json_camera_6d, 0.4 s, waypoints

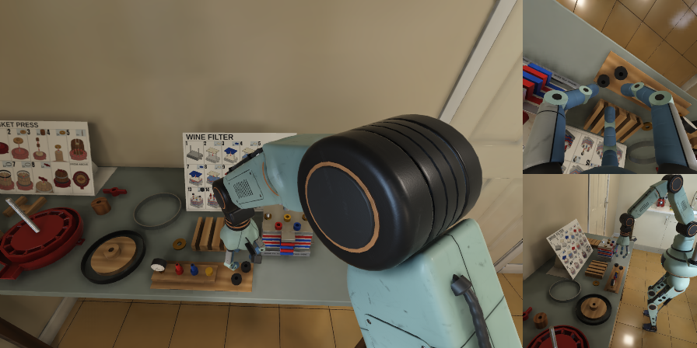R -54 226 671, 0 76 65, -100 0 0, 38, tips 0 -27 146, 23 13 147, -24 13 147. Base. Head 1 40. Camera 1567, 0 -77 -64
{"arm": {"position": [-0.054, 0.226, 0.671], "rotation": [-0.003, 0.649, -0.761, -1.000, 0.000, 0.004], "gripper": 0.038, "thumb": [0.000, -0.027, 0.146], "index": [0.023, 0.013, 0.147], "middle": [-0.024, 0.013, 0.147]}, "base": [0.000, 0.000, 0.000], "head": [0.025, 0.691]}

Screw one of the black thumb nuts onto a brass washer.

{"arm": {"position": [-0.074, 0.274, 0.686], "rotation": [0.244, 0.618, -0.747, -0.970, 0.160, -0.185], "gripper": 0.039, "thumb": [0.000, -0.028, 0.146], "index": [0.024, 0.014, 0.147], "middle": [-0.024, 0.014, 0.147]}, "base": [0.000, 0.000, 0.000], "head": [0.024, 0.691]}
